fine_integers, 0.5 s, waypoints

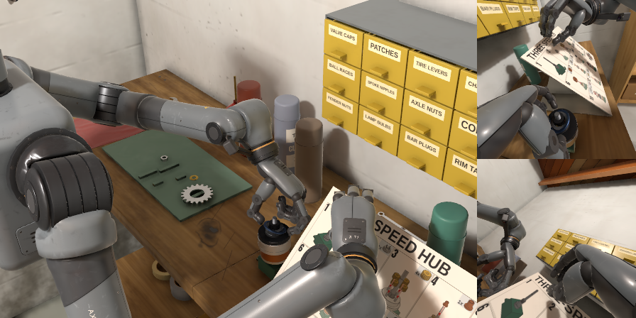R 472 -359 1131, 62 55 -56, 40 39 83, 12, tips 17 32 124, 25 61 124, 6 61 124, -14 61 121. L 455 -194 1008, -37 -11 -92, -49 87 9, 33, tips 17 -13 110, 27 -80 111, 6 -44 74, -13 -40 66. Base. Camera -139 -918 1780, 48 68 -54, 80 -60 -5
47222,-35862,113098,9822,22690,11951,1249,1666,3234,12358,2479,6124,12448,560,6142,12432,-1386,6140,12129,45475,-19434,100846,7271,-26465,151,3263,1684,-1254,11001,2695,-7979,11084,560,-4356,7445,-1309,-3998,6643,0,0,0

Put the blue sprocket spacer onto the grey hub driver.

47232,-35867,113087,9825,22691,11955,1251,1709,3186,12331,2472,6143,12453,560,6068,12460,-1394,6133,12131,45242,-19677,100348,2020,-27545,-691,3259,1679,-1185,10998,2657,-8047,11069,560,-4333,7440,-1328,-3997,6655,3,1,1
